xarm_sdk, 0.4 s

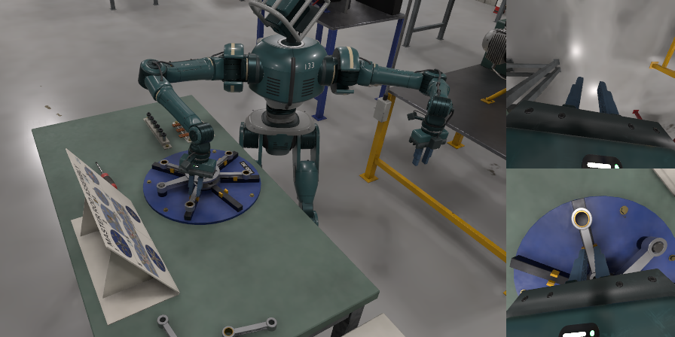R 485 -334 54, 17 -13 -98, -19 -98 9, 14. L 410 429 140, 0 0 -100, -28 96 0, 28. Base. Camera 1544 -217 955, -80 5 -60, 3 100 4
right.set_servo_cartesian([484.8, -334.4, 54.3, 174.5, -10.9, -9.7])
right.set_gripper_position(110)
left.set_servo_cartesian([409.5, 428.8, 139.6, 179.9, 0.1, -164.0])
left.set_gripper_position(213)
base.move(0.0, 0.0, 0.0)

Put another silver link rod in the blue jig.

right.set_servo_cartesian([473.2, -332.5, 54.8, 174.3, -10.7, -9.7])
right.set_gripper_position(0)
left.set_servo_cartesian([409.3, 429.3, 139.4, 179.9, 0.1, -164.0])
base.move(0.1, 0.1, 0.0)
